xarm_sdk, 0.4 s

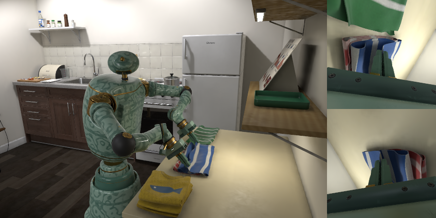R 527 -148 805, 65 0 -76, -76 0 -65, 2. L 510 137 806, 66 0 -75, 75 -1 66, 2. Base. Camera 794 -1177 1392, -34 90 -27, 94 35 -2
right.set_servo_cartesian([527.4, -147.8, 804.8, -139.5, 0.1, -90.3])
right.set_gripper_position(18)
left.set_servo_cartesian([510.4, 136.8, 806.2, 139.0, -0.4, 89.2])
left.set_gripper_position(18)
base.move(0.0, 0.0, 0.0)

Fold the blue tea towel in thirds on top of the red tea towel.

right.set_servo_cartesian([522.7, -148.3, 803.2, -138.7, 0.0, -90.3])
right.set_gripper_position(0)
left.set_servo_cartesian([504.6, 136.8, 804.0, 138.1, -0.3, 89.2])
left.set_gripper_position(0)
base.move(-0.2, 0.1, 0.0)
